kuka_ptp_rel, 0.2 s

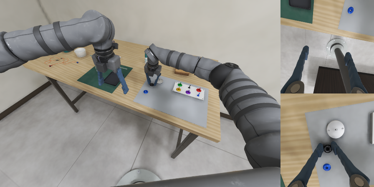R joints 80 23 -87 70 -140 101 -134, 672 -153 23, 16 -9 -98, -48 -88 0, 27. L joints 98 30 -87 104 138 -117 86, 484 84 190, 0 0 -100, -48 -88 0, 124. Camera 98 -8 562, 66 -7 -75, -10 -100 0

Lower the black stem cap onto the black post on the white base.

R: PTP_REL {A1 1.33, A2 0.69, A3 -0.10, A4 1.06, A5 0.47, A6 1.21, A7 -0.39}
R: GRIP(24.1)
